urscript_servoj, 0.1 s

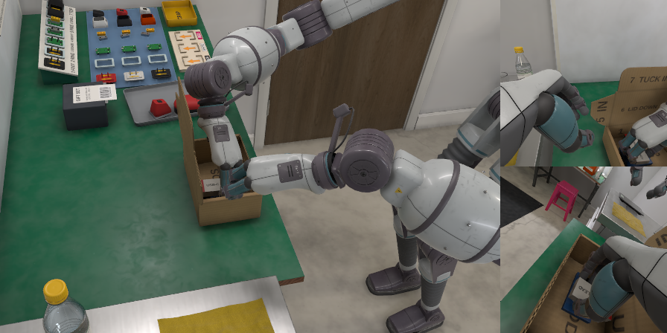R joints 72 21 -55 77 79 -73 -50, 746 35 841, -1 0 -100, 1 100 0, 37, tips 21 28 153, 30 86 154, 6 84 154. L joints 52 53 -29 112 54 -52 54, 748 224 1020, 17 -56 -81, -99 -10 -14, 31, tips 21 -32 153, 29 -83 155, 6 -84 155. Torso joints 492. Base. Camera 980 914 1731, -23 -70 -68, -96 26 6
servoj([1.2643, 0.3697, -0.9574, 1.3526, 1.3758, -1.2682, -0.8692]) # right
rq_move(176) # right
set_thumb([0.021, 0.028, 0.153]) # right
set_index([0.030, 0.086, 0.154]) # right
set_middle([0.006, 0.084, 0.154]) # right
servoj([0.9033, 0.9267, -0.5016, 1.9581, 0.9405, -0.9073, 0.9391]) # left
rq_move(189) # left
set_thumb([0.021, -0.032, 0.153]) # left
set_index([0.029, -0.083, 0.155]) # left
set_middle([0.006, -0.084, 0.155]) # left
set_torso([0.492])
set_base([0.000, 0.000, 0.0000])

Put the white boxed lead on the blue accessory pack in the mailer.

servoj([1.2640, 0.3705, -0.9575, 1.3542, 1.3751, -1.2678, -0.8688]) # right
rq_move(208) # right
set_thumb([0.021, 0.037, 0.152]) # right
set_index([0.030, 0.083, 0.154]) # right
set_middle([0.007, 0.078, 0.153]) # right
set_thumb([0.022, -0.033, 0.153]) # left
set_index([0.029, -0.084, 0.155]) # left
set_middle([0.005, -0.085, 0.155]) # left
set_base([0.000, 0.000, -0.0001])
